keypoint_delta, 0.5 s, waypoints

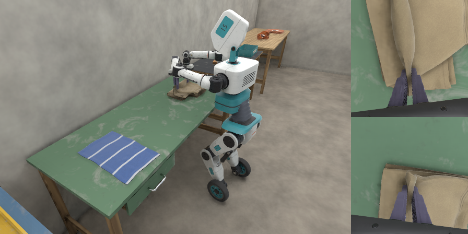R 92 801 1970, 2 100 -2, 85 -3 -53, 11. L -7 801 1813, 3 100 -2, 85 -3 -53, 10. Base. Camera 1681, -1 52 85, 100 2 0

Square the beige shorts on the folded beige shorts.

R482516512507501496499501501 L484518510496500502504500498 B500500500
